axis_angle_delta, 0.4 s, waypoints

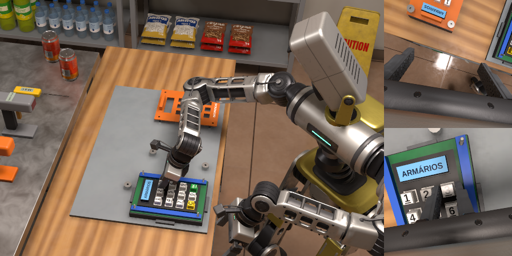R 462 -308 57, 27 -27 -92, -71 -70 0, 25. L 540 64 234, 33 -27 -90, -64 -77 0, 110. Base. Camera 1146 654 1472, -45 -55 -70, -79 61 3

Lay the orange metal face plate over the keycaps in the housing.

right position: -0.4 -0.5 3.8; rotation: 0.32 0.13 0.94 0.9; gripper: 2.5
left position: 0.0 0.0 0.0
base: 0.0 0.0 0.0
